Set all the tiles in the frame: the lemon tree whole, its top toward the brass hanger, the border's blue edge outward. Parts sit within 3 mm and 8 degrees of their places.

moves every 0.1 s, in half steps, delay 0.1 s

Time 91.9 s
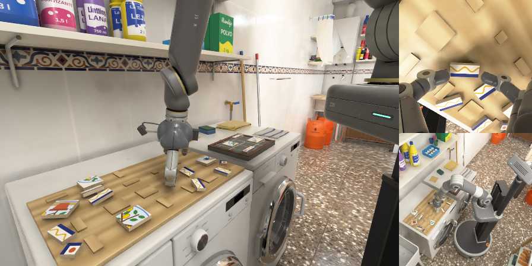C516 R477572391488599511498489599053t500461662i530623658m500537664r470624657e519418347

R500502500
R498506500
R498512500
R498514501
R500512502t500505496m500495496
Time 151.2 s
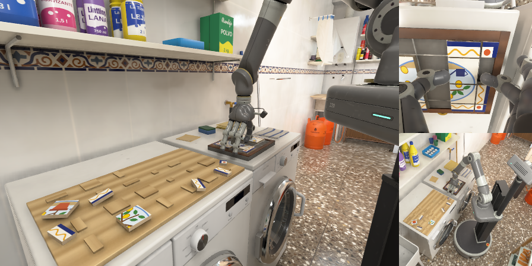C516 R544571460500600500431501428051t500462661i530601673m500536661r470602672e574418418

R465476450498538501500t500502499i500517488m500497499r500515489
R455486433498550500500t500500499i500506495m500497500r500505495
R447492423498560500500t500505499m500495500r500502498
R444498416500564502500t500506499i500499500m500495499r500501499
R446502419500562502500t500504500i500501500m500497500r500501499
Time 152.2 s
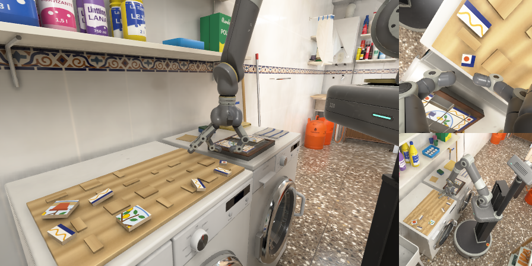C516 R521569426498600500400498510028t500472657i530624658m500523659r470621660e551409397

R491524487500508500500i500502498r500505496
R497514495t500501500i500503497r500503497
Ri500505496
hold
hold
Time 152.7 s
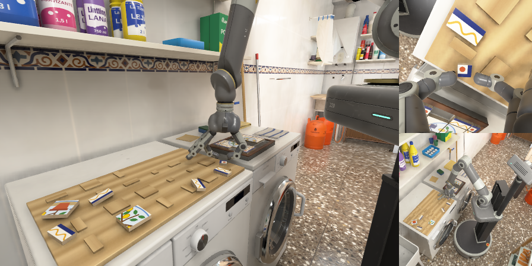C516 R520573424498600500401498516028t500473658i530621660m500524660r470624657e546413397

R500506500
R500510500501500502500
R500514498
R500514498500502500500t500504500i500501499m500496500
R500510500t500505500m500495500
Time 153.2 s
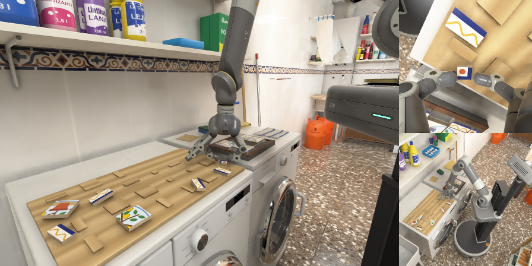C516 R520576424497600500401497516027t500473658i530623658m500524660r470625657e546414398

R500506500500500500500t500505500
Rt500504500i500502498m500495500
Rt500498500m500499500
Rt500500499i500501499m500496498r500498502
Rt500503498i500497502m500492496r500493506
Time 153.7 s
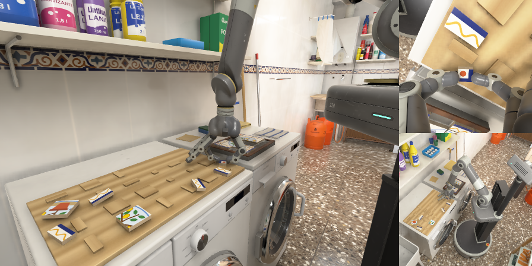C516 R520577424497600500401497516020t500477658i530622659m500520660r470625657e545415399

Rt500505497i500493505m500491495
R500498500i500492506r500492506
R500494500t500506497i500495504m500490496r500492506
R500490500i500498501r500492506
R500486500r500492505
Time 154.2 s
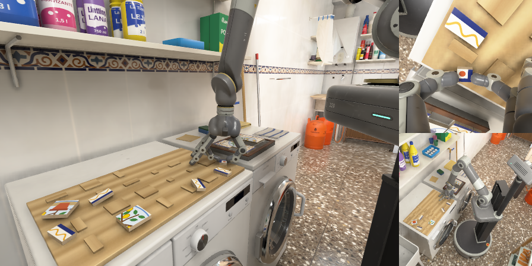C516 R520576424497600500401497516019t500477658i530609670m500519660r470614665e545415399

R500482500i500499500r500492505
R500478500i500495503r500492505
R500478500i500493504r500492505
Ri500493504r500492504
hold
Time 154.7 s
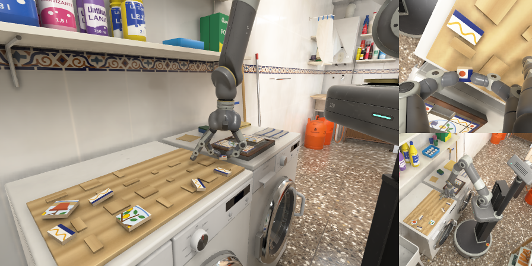C516 R520571424497600501401497516019t500477658i530604672m500519660r470602673e547411396

R500500500i500496502r500496502
Ri500496502r500496502
R502498500
R507488506500506500500
R515476514500514500500i500498501r500499500
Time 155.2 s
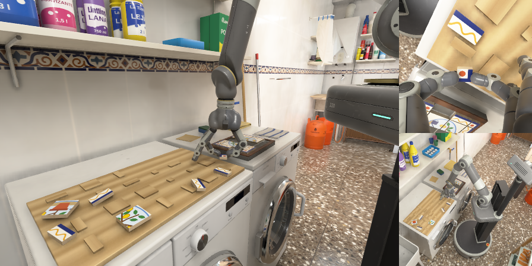C516 R520571424497600500401497516019t500477658i530598675m500519660r470595676e547411396

R528474528500528500500
R540478539500540500500
R549484551500550500500
R558486559500558500500
R561490560498560500500
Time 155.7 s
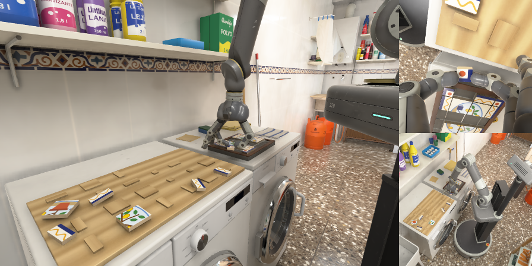C516 R530565434498600501413497550019t500477658i530597676m500519660r470594676e553407395

R561492560500560500500
R559496560500562500500
R561496560500562498500
R561496560500560498500
R561498560500560500500
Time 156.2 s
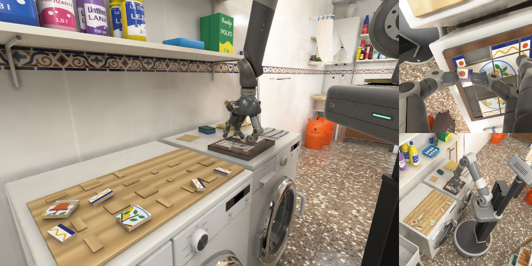C516 R547563451499600502456498590019t500477658i530597676m500519660r470594676e558408400

R561502560502560500500
R561504560502560500500
R561506560500560500500
R561506562500560500500
R561508560500562498500
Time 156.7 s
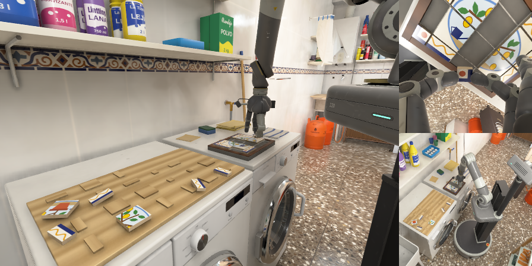C516 R564564468500600502513498599019t500477658i530597676m500519660r470594676e559414408

R560508558502560499500
R551510552502552500500
R545510544502544500500
R533510533502532500500
R521510522500520500500
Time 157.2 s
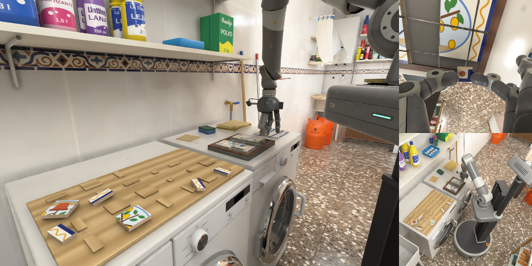C516 R578567482501600502560498580019t500477658i530597676m500519660r470594676e559423417

R512514511500512498500
R507520506502506499500
R502520500502502500500
R500514500
R500506500
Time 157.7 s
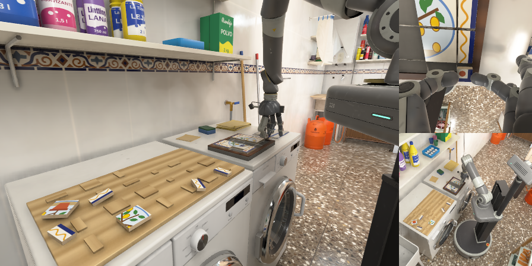C516 R581571485501600502566498575019t500477658i530597676m500519660r470594676e559428421

hold
hold
hold
R500504500
R500508500498500500500
R500512500
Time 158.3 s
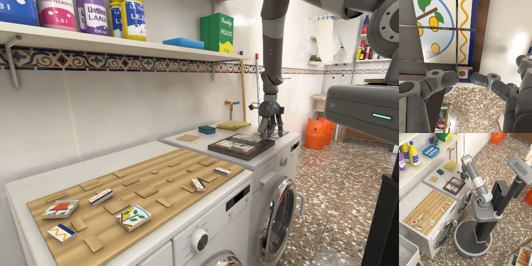C516 R581573485501600502566498575019t500477658i530597676m500519660r470594676e559429421

R500512500
R500510500
R498508500
R498508500500500502500
hold
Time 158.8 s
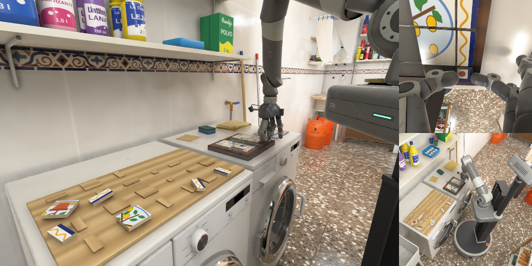C516 R581574485501600502566498575020t500476658i530597676m500519660r470594676e559430422

hold
R498504500
R498500500501502502500
hold
R500500500
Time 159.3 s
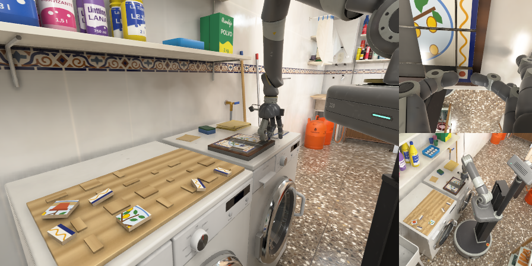C516 R580574485500600502567499574019t500476658i530597676m500519660r470594676e560430422

R502502500
R500506500
hold
hold
Rt500505498i500499500m500493497
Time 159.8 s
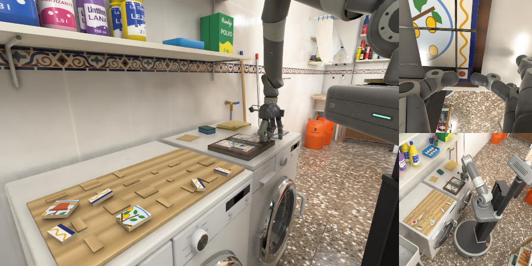C516 R580575485500600502567499574019t500476658i530597676m500519660r470594676e561430423

Rt500502499m500497499
Rt500499500i500501500m500501500
Rt500498500i500501500m500502500
Rt500497500m500503500
Rt500499500i500503498m500503500r500504498
Ri500514491r500515492
Ri500521487r500520489
Rt500497500i500516490m500504500r500520488
